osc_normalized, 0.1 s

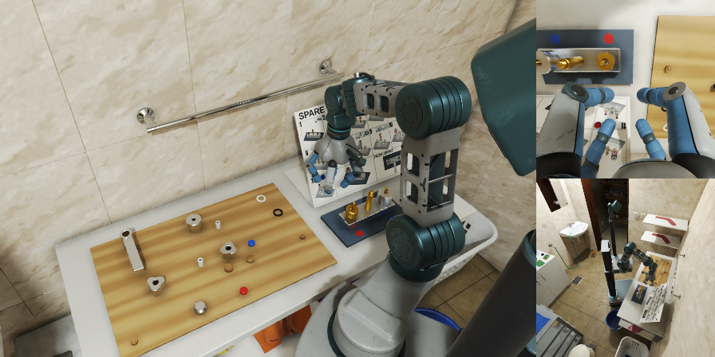R 289 -377 150, 0 0 -100, 98 22 0, 53, tips 0 -36 158, 36 0 157, 0 36 157, -36 0 158. Base. Camera 55 463 916, 34 -66 -67, -88 -47 2

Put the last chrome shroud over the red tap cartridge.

[0.112, 0.084, -0.017, 0.000, 0.000, 0.000, 0.33, 0.000, 0.000, 0.000, 0.000, 0.000, 0.000, 0.000, 0.000, 0.000, 0.000, 0.000, 0.000, 0.000, 0.000, 0.000]
